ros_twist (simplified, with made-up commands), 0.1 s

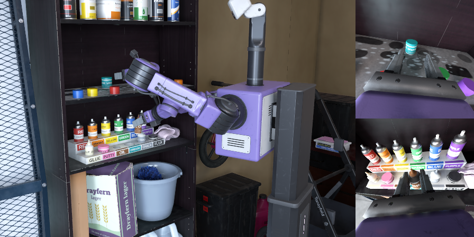R 596 16 1007, 89 -7 -46, -8 -100 0, 29. L 652 46 1222, 93 -32 -15, -33 -95 0, 55. Base. Camera -499 1412 1422, 52 -83 -22, -85 -53 0

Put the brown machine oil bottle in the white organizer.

right_twist: {linear: {x: 0.143, y: 0.123, z: -0.080}, angular: {x: 0.02, y: 0.10, z: -0.03}}
right_gripper: {position: 0.000}
left_twist: {linear: {x: 0.144, y: -0.028, z: 0.039}, angular: {x: 0.00, y: 0.00, z: 0.00}}
left_gripper: {position: 0.055}
cmd_vel: {linear: {x: 0.000, y: 0.000}, angular: {z: 0.00}}
